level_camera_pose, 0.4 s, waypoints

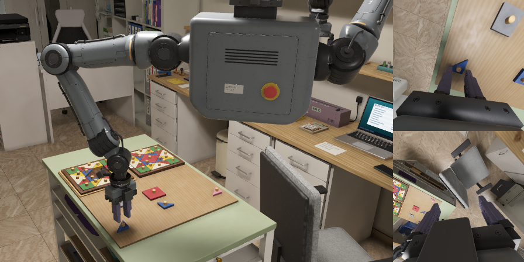R 459 335 1579, 0 100 0, 99 0 -17, 94. L -233 807 1173, 0 100 0, 70 1 72, 30. Base. Camera 866, 1 39 92, 100 -2 0
R615584645500600500599500483094 L442702543500600500570501572030 B500500500

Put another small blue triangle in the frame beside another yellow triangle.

L442709543500600500570501571000
